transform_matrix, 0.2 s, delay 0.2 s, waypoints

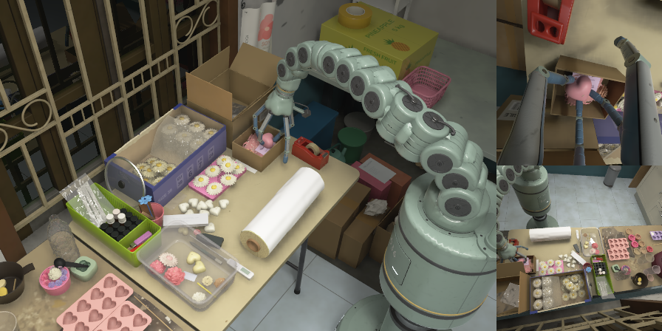R 412 -513 812, 22 -3 -98, 97 11 21, 40, tips 0 -26 191, 102 -33 189, 15 21 191, -16 22 192, -102 -33 189. Camera 659 782 1977, -10 -71 -70, -99 12 2
matrix: -0.103 0.971 0.215 0.412 0.993 0.112 -0.032 -0.513 -0.055 0.210 -0.976 0.812; gripper: 0.040; thumb: 0.000 -0.026 0.191; index: 0.102 -0.033 0.189; middle: 0.015 0.021 0.191; ring: -0.016 0.022 0.192; little: -0.102 -0.033 0.189

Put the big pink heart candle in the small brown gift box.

matrix: -0.103 0.971 0.216 0.416 0.993 0.112 -0.034 -0.514 -0.058 0.211 -0.976 0.803; gripper: 0.025; thumb: 0.000 -0.014 0.187; middle: 0.009 0.010 0.187; ring: -0.008 0.015 0.188
